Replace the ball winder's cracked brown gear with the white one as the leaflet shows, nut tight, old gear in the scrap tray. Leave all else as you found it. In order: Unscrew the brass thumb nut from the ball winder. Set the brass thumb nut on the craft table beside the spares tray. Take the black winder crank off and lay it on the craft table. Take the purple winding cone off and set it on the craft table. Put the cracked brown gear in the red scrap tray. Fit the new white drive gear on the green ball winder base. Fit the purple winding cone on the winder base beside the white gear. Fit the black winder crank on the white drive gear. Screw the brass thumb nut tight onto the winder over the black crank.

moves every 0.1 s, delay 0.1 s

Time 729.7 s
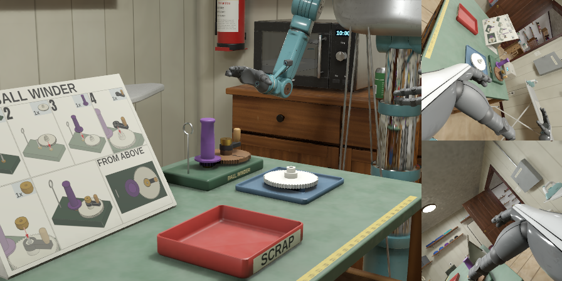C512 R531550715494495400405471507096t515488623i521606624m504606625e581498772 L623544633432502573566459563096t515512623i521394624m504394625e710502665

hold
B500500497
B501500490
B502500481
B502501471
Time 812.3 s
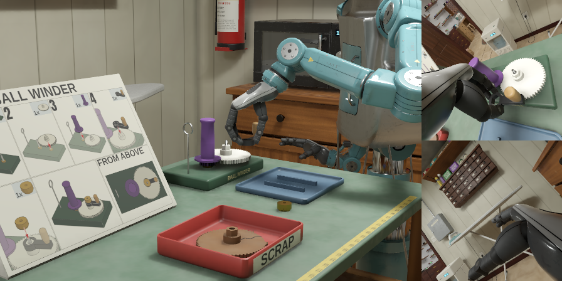C512 R576625800413495450454471584096t515488623i521606624m504606625e645572790 L522573622500600499600500503023t515473624i522435625m504435625e602546585

L469495517501508500500
L473496506501506500500
L482497501500504501500
L491499500
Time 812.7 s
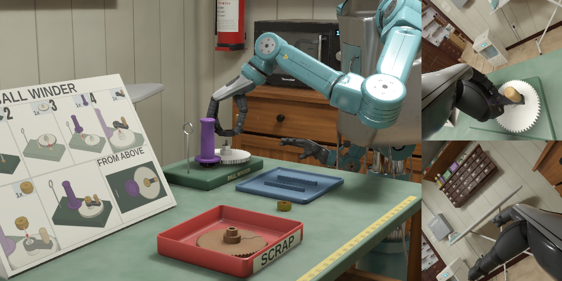C512 R575625800413495450454471584096t515488623i521606624m504606625e645572790 L511571629501600500600499492023t515473624i522435625m504435625e592548590

L498500500
hold
hold
L505505504502500505500
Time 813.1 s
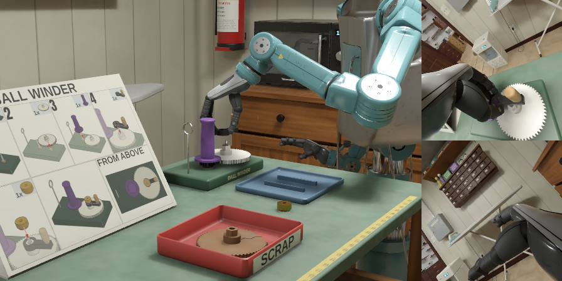C512 R576625800413495450454471584096t515488623i521606624m504606625e645572790 L509571629500600500600500491023t515473624i522435625m504435625e592548591

L510510507504500509500
L511511506504501511500
L508510504503501511500
L505510502502500511500
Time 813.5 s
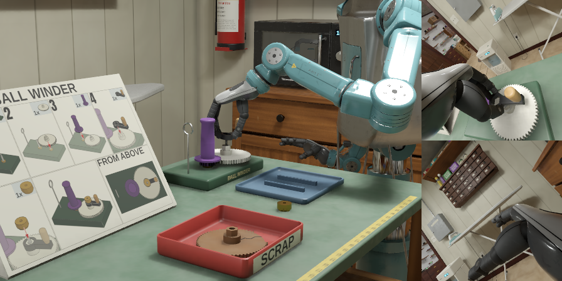C512 R576625800413495450454471584096t515488623i521606624m504606625e645572790 L513575632486599505598515491023t515473624i522435625m504435625e602551588

L504508500501500509500
L503505500501500506500
L501502500
hold
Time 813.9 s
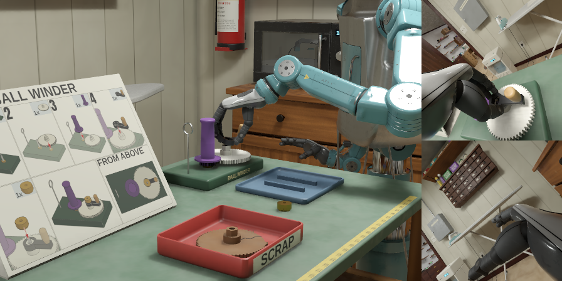C512 R576625800413495450454471584096t515488623i521606624m504606625e645572790 L513577632477597506597524491023t515473624i522435625m504435625e608552588

hold
hold
L500501500
L500504500
L500505500
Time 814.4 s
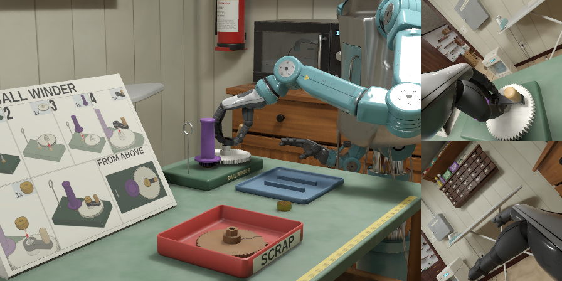C512 R576625800413495450454471584096t515488623i521606624m504606625e645572790 L513578632477597507597524491023t515473624i522435625m504435625e608553588

L500504500
L499502500
L498502500
L496502500
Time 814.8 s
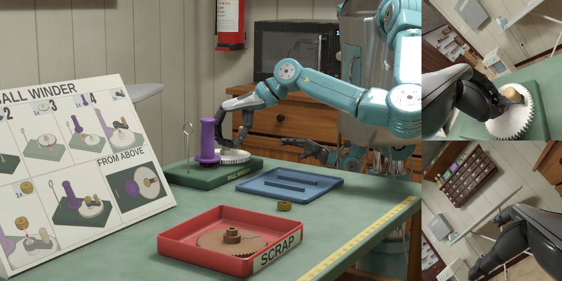C512 R576625800413495450454471584096t515488623i521606624m504606625e645572790 L513579632477597507597524491023t515473624i522435625m504435625e608553588

L495502501
L495502501499500496500
L495500500498500491500
L494500500498500487500m501506498
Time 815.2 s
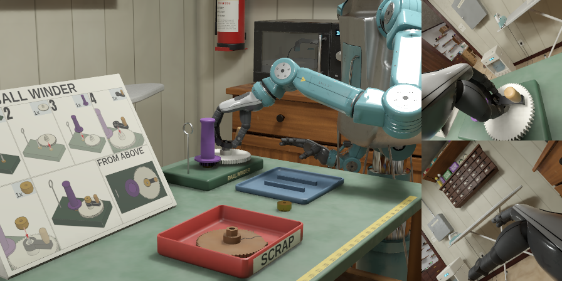C512 R576625800413495450454471584096t515488623i521606624m504606625e645572790 L512579632483598505598517491023t515474624i522436625m504436625e604553589

L494501500499500486500
L495501500499500487500
L496502500499500489500
L498503500499500493500
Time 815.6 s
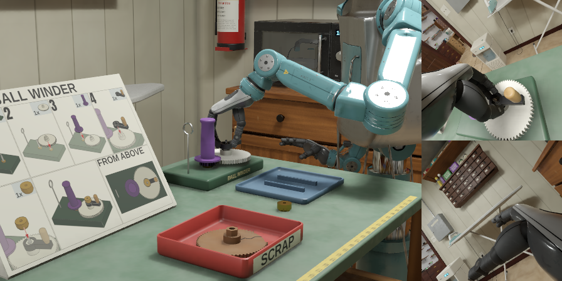C512 R576625800413495450454471584096t515488623i521606624m504606625e645572790 L511580632502600503600499491023t515474624i522436625m504436625e595551592

L501504500500500499500
L502504500500500503500t504474491
L502505500
L502505500
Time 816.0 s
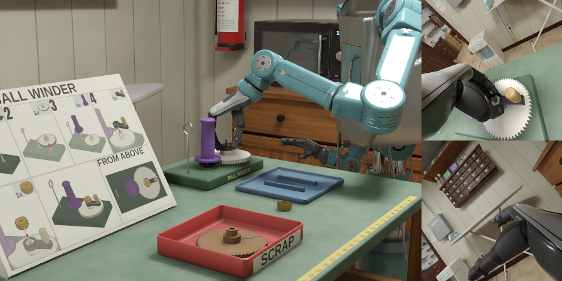C512 R576625800413495450454471584096t515488623i521606624m504606625e645572790 L512581632501600503600500491023t515473624i522435625m504435625e596552592

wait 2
L500500500500500500500
hold
R500500500
hold
L500500500
hold
